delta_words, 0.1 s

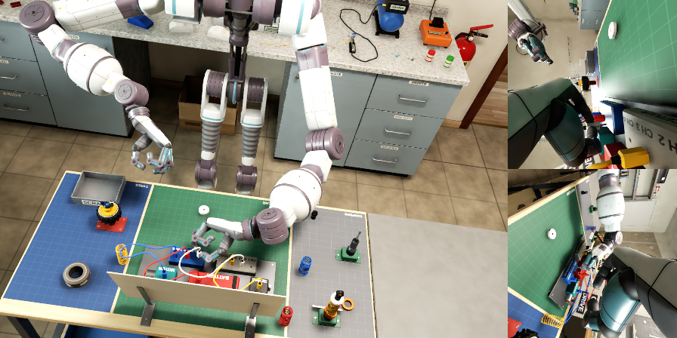R -226 1089 929, -21 57 -79, 97 0 -26, 12, tips 24 36 133, 26 81 135, 9 54 93. L -56 1210 719, -64 54 -55, 69 10 -71, 0, tips 25 -42 133, 27 -69 136, 9 -56 79. Base. Camera 1293, 7 74 66, 100 -10 0

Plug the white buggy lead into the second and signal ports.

R left 12 up 3 away 5 ccw 1 open 1t500500500m500500500 L right 1 near 1 tipaway 0 close 1t501496499i501504498m500500501 B500500500
